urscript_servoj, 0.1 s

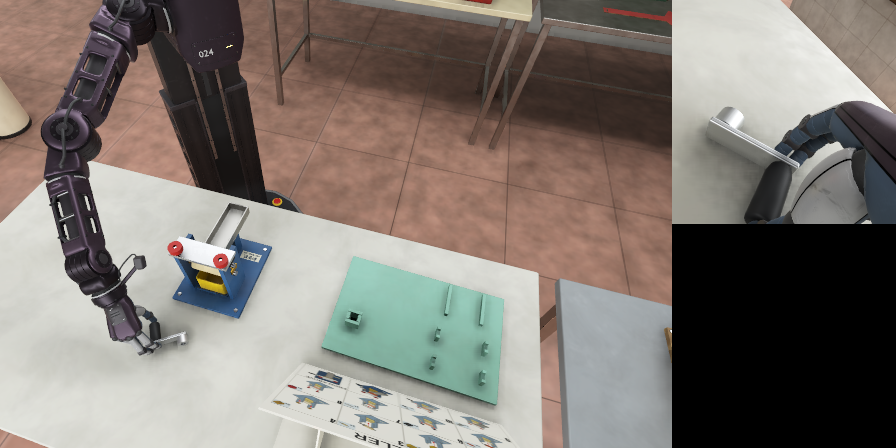R joints 59 50 -88 39 120 -25 -10, 587 -428 20, 7 27 -96, 96 -28 -1, 50, tips 13 10 105, 20 73 105, 5 73 105, -9 34 54, -18 33 49. Torso joints 756. Base. Camera 1070 -298 860, -49 36 -80, 56 83 3
servoj([1.0297, 0.8701, -1.5317, 0.6798, 2.0907, -0.4367, -0.1824])
rq_move(96)
set_thumb([0.013, 0.010, 0.105])
set_index([0.020, 0.073, 0.105])
set_middle([0.005, 0.073, 0.105])
set_ring([-0.009, 0.034, 0.054])
set_little([-0.018, 0.033, 0.049])
set_torso([0.756])
set_base([0.000, 0.000, 0.0000])

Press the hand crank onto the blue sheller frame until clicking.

servoj([1.0180, 0.8569, -1.5170, 0.6588, 2.0983, -0.4372, -0.2029])
rq_move(68)
set_thumb([0.012, 0.003, 0.104])
set_index([0.020, 0.075, 0.105])
set_middle([0.005, 0.075, 0.105])
set_ring([-0.009, 0.034, 0.055])
